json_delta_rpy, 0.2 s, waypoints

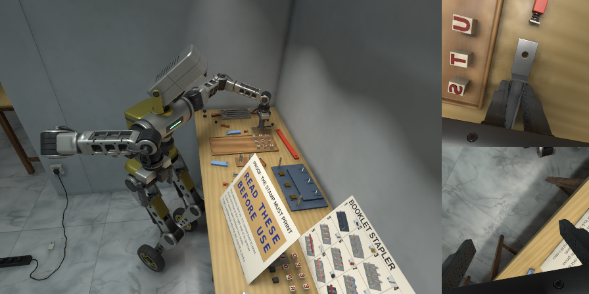R 317 -341 324, 0 0 -100, 0 100 0, 110. L 289 608 40, 0 0 -100, -67 74 0, 19. Base. Camera 799 -759 1009, -39 67 -63, 85 53 4

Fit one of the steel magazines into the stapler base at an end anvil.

{"right": {"position": {"x": -0.1, "y": -0.2, "z": 0.0}}, "left": {"position": {"x": 4.5, "y": -3.7, "z": 34.4}, "rotation": {"roll": 0.0, "pitch": -0.1, "yaw": -7.0}, "grip": 0.11}}
